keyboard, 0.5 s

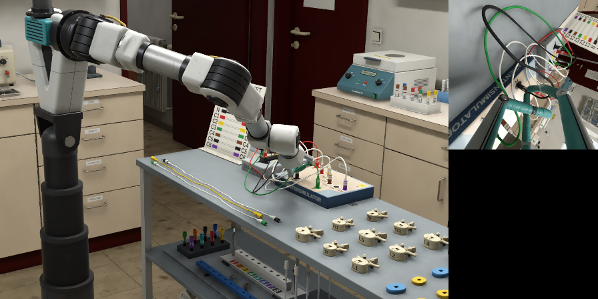R 240 698 2111, 21 59 78, 32 -79 52, 41, tips 0 53 154, 9 11 199, -5 12 197. Base. Camera 763, 0 28 96, 100 -2 0

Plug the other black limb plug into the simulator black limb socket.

> d3 r21 w9 x23
